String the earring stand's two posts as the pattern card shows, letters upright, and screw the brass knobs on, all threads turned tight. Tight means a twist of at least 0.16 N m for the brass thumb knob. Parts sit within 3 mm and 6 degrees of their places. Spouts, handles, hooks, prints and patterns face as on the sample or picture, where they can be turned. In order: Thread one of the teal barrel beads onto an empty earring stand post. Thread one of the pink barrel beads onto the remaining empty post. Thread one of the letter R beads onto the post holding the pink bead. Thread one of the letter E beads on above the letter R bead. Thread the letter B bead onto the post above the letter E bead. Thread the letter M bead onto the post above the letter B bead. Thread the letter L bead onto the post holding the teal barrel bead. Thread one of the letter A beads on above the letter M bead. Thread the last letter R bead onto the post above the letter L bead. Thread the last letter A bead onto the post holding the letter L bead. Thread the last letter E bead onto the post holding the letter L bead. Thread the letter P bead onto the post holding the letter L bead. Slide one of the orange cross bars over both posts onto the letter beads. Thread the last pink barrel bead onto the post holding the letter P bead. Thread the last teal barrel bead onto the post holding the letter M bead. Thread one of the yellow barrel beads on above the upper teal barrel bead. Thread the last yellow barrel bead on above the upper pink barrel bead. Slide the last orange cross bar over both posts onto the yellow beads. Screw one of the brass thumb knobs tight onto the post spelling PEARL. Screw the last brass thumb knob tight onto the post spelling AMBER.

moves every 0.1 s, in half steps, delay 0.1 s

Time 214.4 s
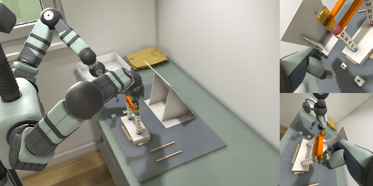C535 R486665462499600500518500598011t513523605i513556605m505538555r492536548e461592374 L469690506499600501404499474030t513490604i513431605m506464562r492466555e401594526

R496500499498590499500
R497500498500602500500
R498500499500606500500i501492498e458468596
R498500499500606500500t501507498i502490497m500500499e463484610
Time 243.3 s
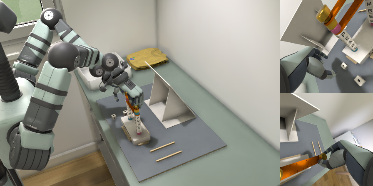C535 R486666462500600501582500443011t512522605i513555606m506537557r492535551e439588423 L469690506499600501404499474030t513490604i513431605m506464562r492466555e401594526

hold
Rt500504499i501495499
Rt500501500i500498500
R498498496t500499500i500501500
hold
R500498497500494500500t500499500
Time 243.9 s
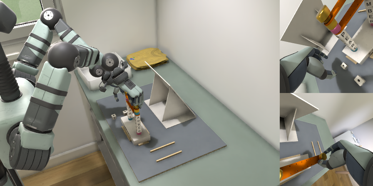C535 R486665462500600500582500443013t513521605i513557606m506537557r492535551e438588424 L469690506499600501404499474030t513490604i513431605m506464562r492466555e401594526

R500498497500476500500t500499500i500501500
R500498497500452500500t500497500i500503500
R498498496500426500500t500494500i500506499m500500501r500500501e521472428
R498498496500408500500t500496500i500504499m500499503r500499503
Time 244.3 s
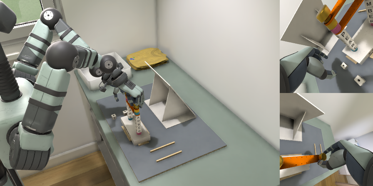C535 R486665462500600500594500466016t513519605i513559606m506537557r492535551e439585419 L469690506499600500404499474030t513490604i513431605m506464562r492466555e401594526

R500498497502402501500t500499500m500499504r500499504
R500498497502400501500
R498498499502400501500m499500502
R498500499500400500500i500499500r500500501
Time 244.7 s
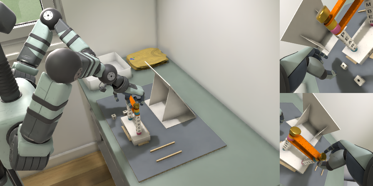C535 R486665461499600500592501538019t513517605i513562605m506536561r492534555e446581397 L469690506499600501404499474030t513490604i513431605m506464562r492466555e401595526

R500500497500400500500m500500501
R500500497500400500500e554546421
R498498499502398501500
R498498499503398500500
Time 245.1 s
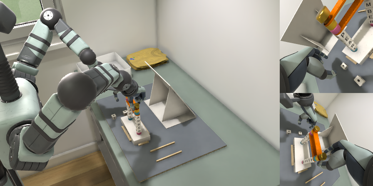C535 R486665461499600499541501591019t513517605i513561605m505536562r492534555e457587378 L469690506499600501404499474030t513490604i513431605m506464562r492466555e401595526

R498498499501398498500
R497498500501398498500
R499500502500400500500
R498500499500400500500
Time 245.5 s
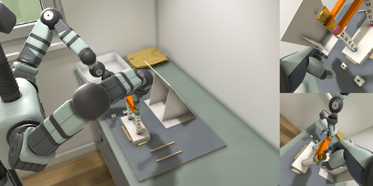C535 R486665461499600500466500594019t513517605i513561605m506536562r492534555e464595377 L469690506499600501404499474030t513490604i513431605m506464562r492466555e401594526

R497500498500400500500
R496498499500400500500
R496498499500398500500
R497500498500402500500
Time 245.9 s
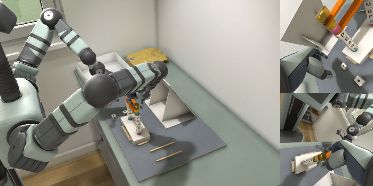C535 R486665461499600500411500545019t513517605i513561605m506536562r492534555e468599393 L469690506499600501404499474030t513490604i513431605m506464562r492466555e401594526

R497500498500418500500
R497498498498440499500
R498498496498468499500
hold
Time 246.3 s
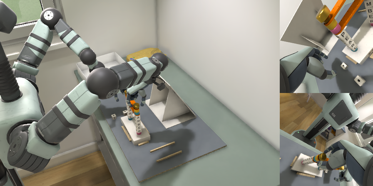C535 R486665462500600499400500492019t513517605i513561605m506536562r492534555e466603408 L469690506499600501404499474030t513490604i513431605m506464562r492466555e401594526

hold
hold
R497500498t500503500i500499500
R496502499t500506500i500495500
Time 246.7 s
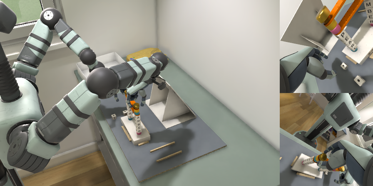C535 R486665461500600499400500491019t513517605i513561605m506536562r492534555e466603409 L469690506499600501404499474030t513490604i513431605m506464562r492466555e401594526

hold
R498500499t500505500i500495500
Rt500500499i500495500
R498500499502504501500t500502499i500498499
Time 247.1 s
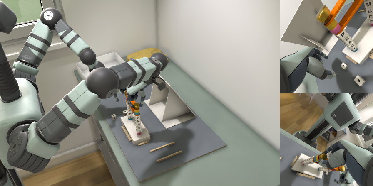C535 R486665461500600499400500491012t513522605i513557606m506536562r492534555e466603409 L469690506499600501404499474030t513490604i513431605m506464562r492466555e401594526

R498500499500522500500t500505499i500496499m500500499r500500498
R500500497500546500500m500500498
R498500496500572500500m500500497r500500497
R497500498500590500500
